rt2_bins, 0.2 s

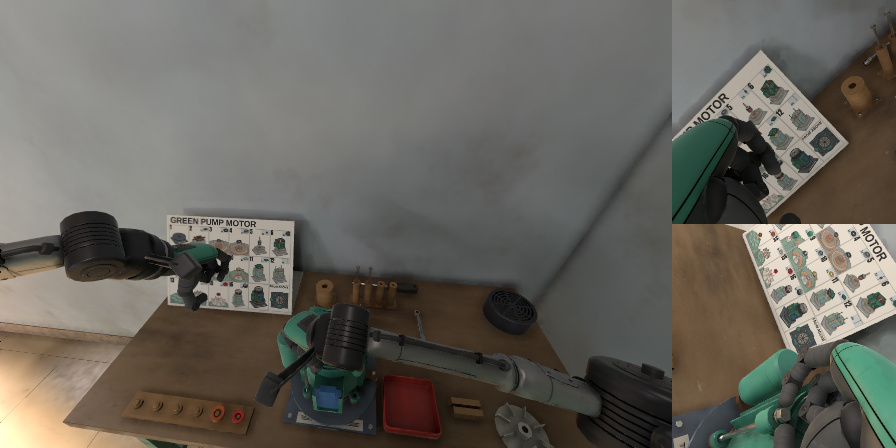R 335 97 209, 0 -1 -100, 71 70 -1, 5, tips 15 33 105, 22 61 107, 7 45 76, -10 41 69, -21 39 62. L 389 280 317, 1 -1 -100, -99 15 -1, 21, tips 17 -22 106, 17 -72 107, 7 -43 74, -10 -40 66, -21 -39 60. Base. Camera 98 9 692, 82 9 -57, 11 -99 0

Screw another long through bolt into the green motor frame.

0 128 128 128 128 128 128 252 125 130 128 130 125 128 128 128 128 128 128 128 128 128 128 128 128 128 128 128 128 198 128 128 128 128 128 128 128 128 128 128 128 128 128 128 128 128 128 128
